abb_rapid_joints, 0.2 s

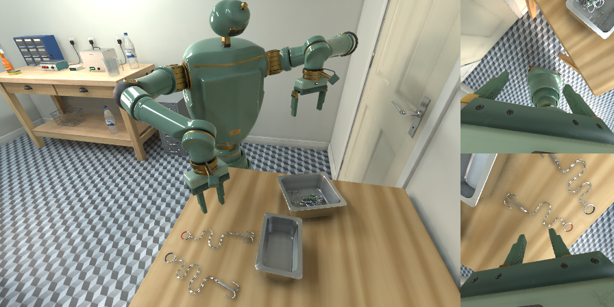R joints 112 38 -112 75 124 -85 48, 627 -274 108, 12 3 -99, 19 -98 0, 46. L joints 124 47 -96 118 145 -112 107, 434 189 227, 0 0 -100, 0 -100 0, 110. Torso joints 252. Camera 1069 -379 585, -77 29 -56, 39 92 -5
T_ROB_R: MoveAbsJ [112.2,38.2,-111.6,74.9,124.1,-85.0,48.5], vmax, fine, tool0;
T_ROB_R: g_MoveTo 46.4;
T_ROB_L: MoveAbsJ [123.6,47.0,-96.1,117.5,144.8,-112.4,106.9], vmax, fine, tool0;
T_ROB_L: g_MoveTo 110.0;
Set_torso [252.3];

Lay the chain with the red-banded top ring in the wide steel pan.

T_ROB_R: MoveAbsJ [110.1,41.8,-112.2,72.0,124.8,-85.5,40.0], vmax, fine, tool0;
